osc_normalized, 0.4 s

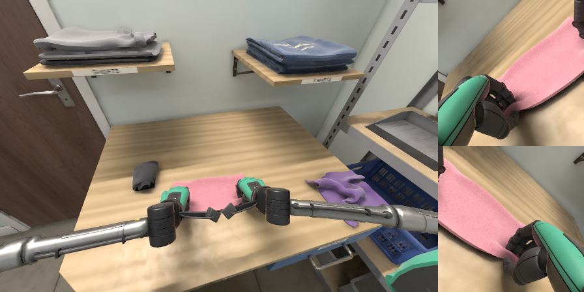R 403 -171 816, 10 -1 -99, 99 1 10, 13, tips 16 39 120, 21 66 124, 4 68 124, -13 68 121, -28 70 109. L 410 23 816, 10 -2 -100, -99 12 -10, 12, tips 17 -39 120, 21 -65 124, 4 -67 123, -13 -67 122, -28 -69 109. Base. Head -12 36. Camera 129 -18 1329, 73 -17 -66, -21 -98 2

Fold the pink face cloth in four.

[0.025, -0.001, 0.003, 0.000, 0.000, 0.000, 1.00, 0.001, 0.029, -0.007, -0.004, -0.037, -0.010, 0.003, -0.035, -0.006, 0.000, -0.037, -0.001, 0.001, -0.032, 0.000, 0.021, 0.001, 0.003, 0.000, 0.000, 0.000, 1.00, 0.000, -0.005, 0.006, 0.000, 0.017, -0.004, 0.000, 0.028, 0.000, 0.000, 0.033, -0.001, -0.001, 0.031, 0.000, 0.000, 0.000, 0.000, 0.000, 0.000]
